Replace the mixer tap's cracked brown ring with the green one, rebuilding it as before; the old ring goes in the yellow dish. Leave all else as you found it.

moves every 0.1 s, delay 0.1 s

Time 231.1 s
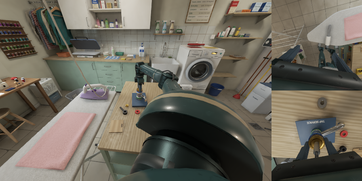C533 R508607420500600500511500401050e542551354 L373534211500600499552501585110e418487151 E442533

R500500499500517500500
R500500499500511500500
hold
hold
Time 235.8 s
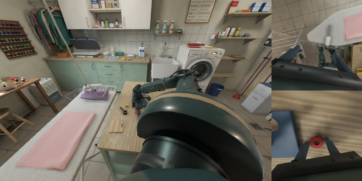C533 R504636381500600500522500402056e561545348 L373534211500600499552501585110e418487151 E442533

hold
hold
hold
hold
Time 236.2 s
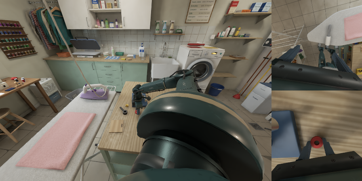C533 R504636381500600500522500402038e561545348 L373534211500600499552501585110e418487151 E442533

R500500500500500500492
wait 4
R500490501
R500479503
R501465510
R502456517
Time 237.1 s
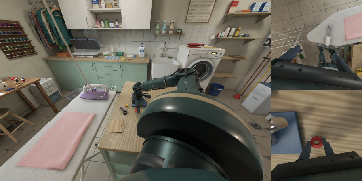C533 R504628383500600500522500402038e563542347 L373534211500600499552501585110e418487151 E442533

R503451525500501501500
R503451528
R504452530500501500500
R504454531
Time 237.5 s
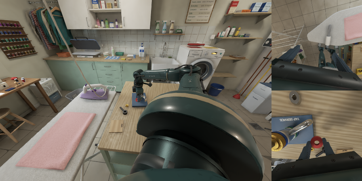C533 R505607394500600500520500402038e563540347 L373534211500600499552501585110e418487151 E442533

R504455533500501499500
R504456534
R504458535500501500500e472506512
R504462535e465504512
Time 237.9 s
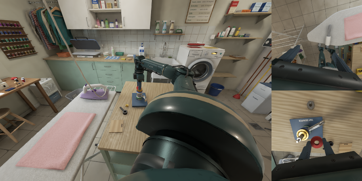C533 R507588409500600499519499402038e554544351 L373534211500600499552501585110e418487151 E442533

R503475532e465500511
R502493525e470500508
R502505516501501499500
R501513507
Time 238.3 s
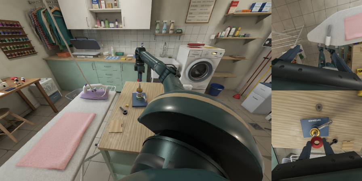C533 R508582419500600499519499402038e542544355 L373534211500600499552501585110e418487151 E442533

R501510503
hold
hold
hold
R500510500
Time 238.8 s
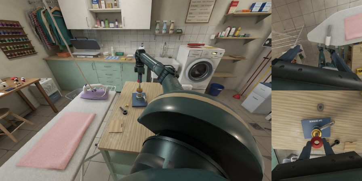C533 R508585420500600500518500402038e541545355 L373534211500600499552501585110e418487151 E442533

R500519500
R500519500
R500514500
R500510500
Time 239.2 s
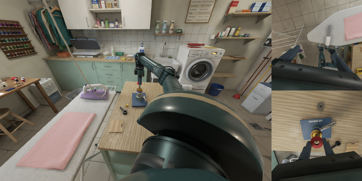C533 R508591420500600500518500402038e542547354 L373534211500600499552501585110e418487151 E442533

R500507500
hold
R500503500
hold
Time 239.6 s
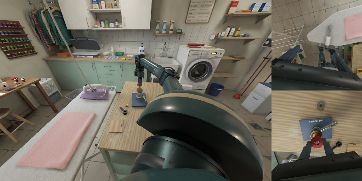C533 R508593420500600500518500402038e543547354 L373534211500600499552501585110e418487151 E442533

hold
R500501500
R500499500
R501498500
R501499500
R501501500
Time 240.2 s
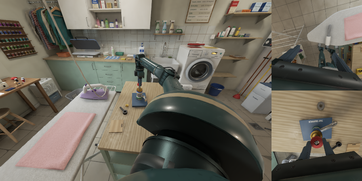C533 R508593420500600500518500402038e543547354 L373534211500600499552501585110e418487151 E442533

R501504501
hold
R500502500
hold
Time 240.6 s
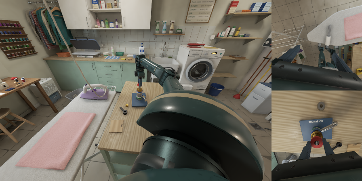C533 R508594420500600500518500402038e543547354 L373534211500600499552501585110e418487151 E442533

hold
R500506500
R500512500
R500516500
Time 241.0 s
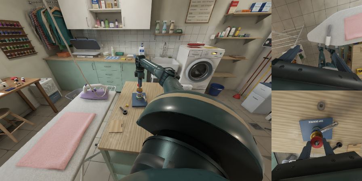C533 R508596420500600500518500402038e543548354 L373534211500600499552501585110e418487151 E442533

R500516500
R500514500
R500510500
R500507500
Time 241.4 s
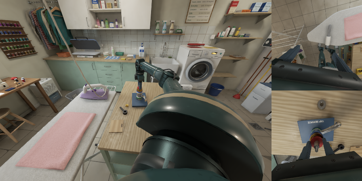C533 R508602420500600500518500402038e543549354 L373534211500600499552501585110e418487151 E442533

R500505500
hold
hold
hold
R500501500500500500518
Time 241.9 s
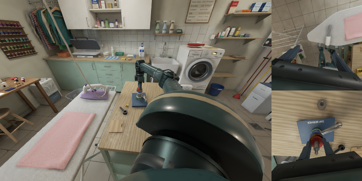C533 R508603420500600500518500402038e543550354 L373534211500600499552501585110e418487151 E442533

hold
hold
hold
R500494500
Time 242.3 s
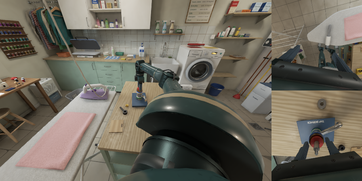C533 R508603420500600500518500402056e543550354 L373534211500600499552501585110e418487151 E442533

R501485500
R505482499500499500500
R512487496500497500500
R521498495500496500503
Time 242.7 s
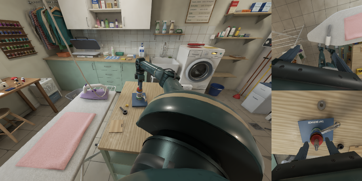C533 R510598420500600500519500402056e546548353 L373534211500600499552501585110e418487151 E442533

R531512493500494500500
R536523492500491500500
R537528491500490500500
R536531491500490500500
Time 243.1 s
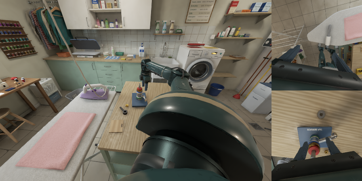C533 R523604417500600500530500405059e558544349 L373534211500600499552501585110e418487151 E442533

R535532492500490500500
R531530493500491500500
R526525494500494500500
R520520496500496500500
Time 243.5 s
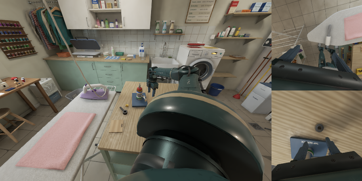C533 R537617414500600500542500409059e564540347 L373534211500600499552501585110e418487151 E442533

R514514497
R508508498500499500500
hold
hold
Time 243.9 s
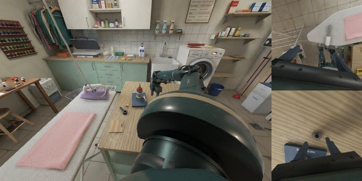C533 R542623412500600500545500411059e565539346 L373534211500600499552501585110e418487151 E442533

R500500500
hold
R500507500
R500518500
R499526500
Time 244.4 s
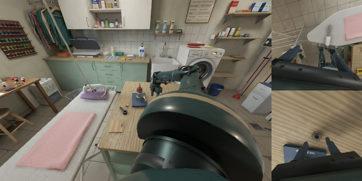C533 R542626412500600500545500411059e564541347 L373534211500600499552501585110e418487151 E442533

R500527501
R500522500
R500516500
R500509500
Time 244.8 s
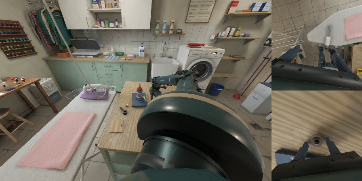C533 R542636412500600500545500411059e561547348 L373534211500600499552501585110e418487151 E442533

R500504500
hold
hold
R500500500500500500476
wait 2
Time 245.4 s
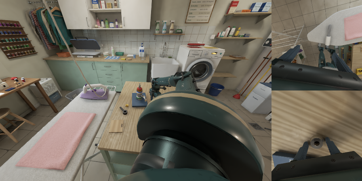C533 R542637412500600500545500411054e560547348 L373534211500600499552501585110e418487151 E442533

hold
hold
hold
R500500500500500500493
R500500500500500500504
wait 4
R500490500
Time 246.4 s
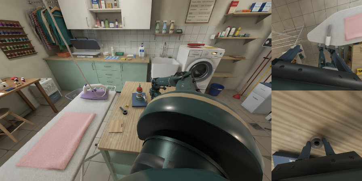C533 R542637412500600500545500411040e560548348 L373534211500600499552501585110e418487151 E442533

R499479500500499500500
R499464500500495500500
R497453500500490500500
R495446501500486500500
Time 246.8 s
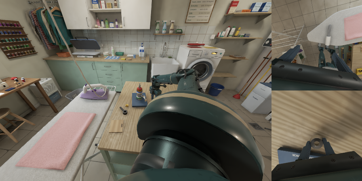C533 R542626412500600500549500413040e564540346 L373534211500600499552501585110e418487151 E442533

R492446501500484500500
R488447502500483500500
R483449504499483500500
R476454506499483500500
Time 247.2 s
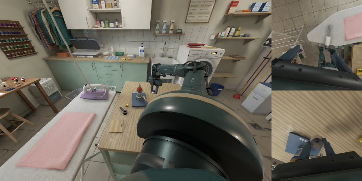C533 R537603413500600500568500427040e566535345 L373534211500600499552501585110e418487151 E442533

R469460507500483500500
R462469508500484500500
R458479510499485500500e460521517
R457490510499488500500e456517515
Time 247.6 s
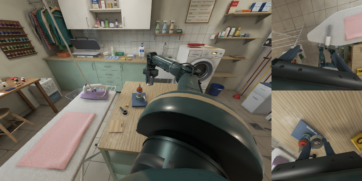C533 R524586416500600500584500446040e555544351 L373534211500600499552501585110e418487151 E442533

R461496509500490500500e461510511
R470502506500494500500
R480502505501497500500
R490502503
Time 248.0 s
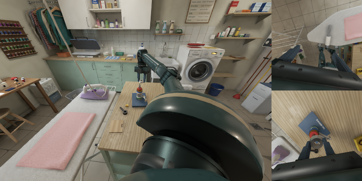C533 R509585420500600500590500457040e541547354 L373534211500600499552501585110e418487151 E442533

hold
hold
hold
hold
R500509500
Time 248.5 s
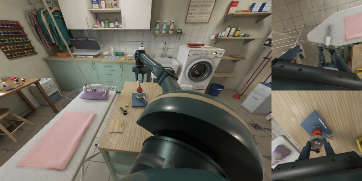C533 R508585420500600500590500457040e541547354 L373534211500600499552501585110e418487151 E442533

R501518500
R501519500
R500515500
R500510500
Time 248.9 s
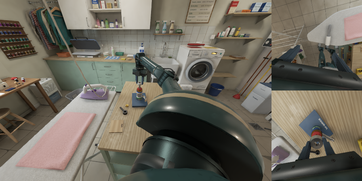C533 R508592420500600500590500457040e542549354 L373534211500600499552501585110e418487151 E442533

R500507500
R500503500
hold
hold
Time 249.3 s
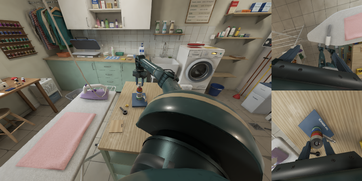C533 R508595420500600500590500457040e542550354 L373534211500600499552501585110e418487151 E442533

R500506499
R500513499
R500515499
R500513499
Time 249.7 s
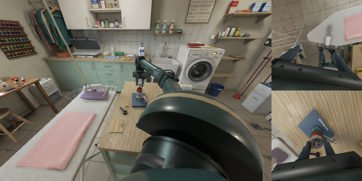C533 R508598420500600501590500457040e543551353 L373534211500600499552501585110e418487151 E442533

R500510499
R499507499
hold
hold
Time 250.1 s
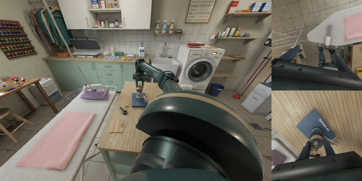C533 R508601420500600501590500457040e543552353 L373534211500600499552501585110e418487151 E442533

hold
R500500500500500500500
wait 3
R500500500500500500518
hold
hold
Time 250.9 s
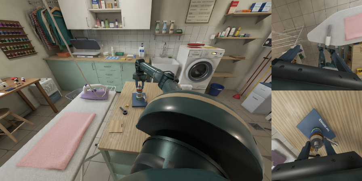C533 R508601420500600501590500457052e543552353 L373534211500600499552501585110e418487151 E442533

hold
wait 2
R500496500
R499485498499498500500
R497478495499495500494
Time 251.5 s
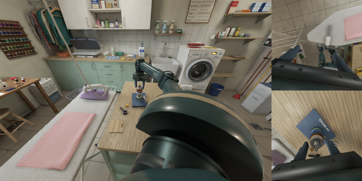C533 R508600420500600500590500457058e543551354 L373534211500600499552501585110e418487151 E442533

R492480490500492500500
R486489482500488500500
R479502473500482500500
R475514466500475500500
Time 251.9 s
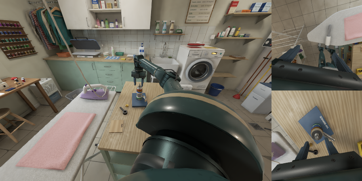C533 R504594414500600500596500471052e547550353 L373534211500600499552501585110e418487151 E442533

R473522463500470500500
R473527463499468500500
R474529465499467500500
R474531465499467501500
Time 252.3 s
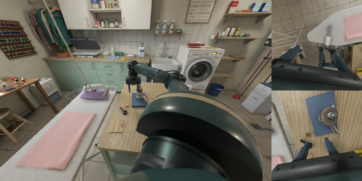C533 R493603399501600500599499515052e551551351 L373534211500600499552501585110e418487151 E442533

R475532466500469501500
R477531468500473500500
R480527473500478500500
R483522479500485500500
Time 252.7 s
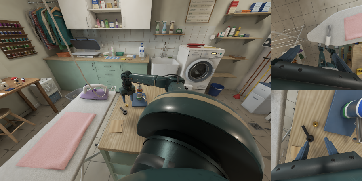C533 R483616384500600500584500555052e549556351 L373534211500600499552501585110e418487151 E442533

R489515485500492500500
R493510490499496500500
R497504496
R499501499
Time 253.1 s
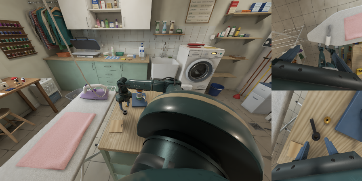C533 R478622378500600500576500565052e547558351 L373534211500600499552501585110e418487151 E442533

hold
hold
R500512500
R500524500
R500528500
